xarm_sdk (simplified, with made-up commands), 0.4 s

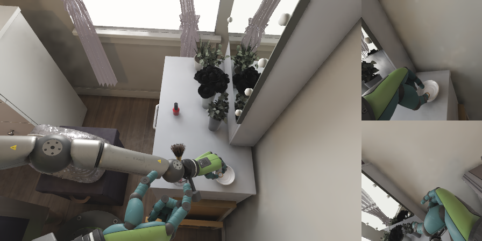R 558 -104 429, 74 61 -27, 63 -77 -1, 34, tips 15 13 124, 15 80 125, 6 44 74, -10 40 66, -21 39 59. L 770 -85 46, 34 -27 -90, -94 -4 -35, 6, tips 15 -32 124, 15 -63 125, 7 -43 74, -10 -40 66, -22 -39 60. Camera 526 -188 824, 26 42 -87, 86 -51 2
right.set_servo_cartesian([557.5, -103.7, 428.7, -178.9, -74.3, 38.3])
right.set_gripper_position(297)
right.move_thumb(14.8, 13.4, 124.3)
right.move_index(15.4, 80.1, 124.9)
right.move_middle(6.4, 43.6, 73.9)
right.move_ring(-9.9, 40.4, 65.8)
right.move_little(-21.1, 39.2, 59.4)
left.set_servo_cartesian([769.8, -85.1, 45.6, -158.8, -15.6, -93.8])
left.set_gripper_position(55)
left.move_thumb(14.8, -31.8, 124.0)
left.move_index(15.3, -62.6, 125.1)
left.move_middle(6.7, -43.4, 73.7)
left.move_ring(-9.7, -40.4, 65.6)
left.move_little(-21.6, -39.0, 59.5)

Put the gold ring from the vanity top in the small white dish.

right.move_thumb(14.9, 13.2, 124.3)
right.move_index(15.4, 80.3, 124.9)
right.move_middle(6.4, 43.6, 73.4)
right.move_ring(-9.9, 40.3, 65.3)
right.move_little(-21.6, 39.2, 59.7)
left.set_servo_cartesian([769.1, -84.9, 61.2, -158.8, -15.6, -93.8])
left.set_gripper_position(130)
left.move_thumb(14.8, -24.3, 124.0)
left.move_index(15.2, -69.1, 125.2)
left.move_middle(6.6, -44.0, 74.5)
left.move_ring(-9.8, -40.4, 65.8)
left.move_little(-21.4, -38.7, 60.0)
